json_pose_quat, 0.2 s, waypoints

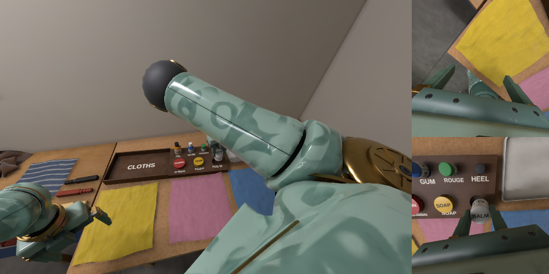R 394 -398 93, -1 0 -100, -40 -91 1, 41. L 416 132 134, 0 0 -100, -1 -100 0, 110. Base. Head -43 43. Camera 119 -56 601, 54 -50 -68, -68 -73 0
{"right": {"position": [0.394, -0.398, 0.093], "rotation": [0.002, 0.978, -0.207, -0.003], "gripper": 0.041}, "left": {"position": [0.416, 0.132, 0.134], "rotation": [0.000, -1.000, 0.005, -0.001], "gripper": 0.110}, "base": [0.000, 0.000, 0.000], "head": [-0.750, 0.749]}

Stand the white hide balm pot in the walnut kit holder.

{"right": {"position": [0.398, -0.390, 0.086], "rotation": [-0.001, 0.978, -0.207, -0.001], "gripper": 0.037}, "left": {"position": [0.416, 0.131, 0.135]}, "head": [-0.749, 0.750]}
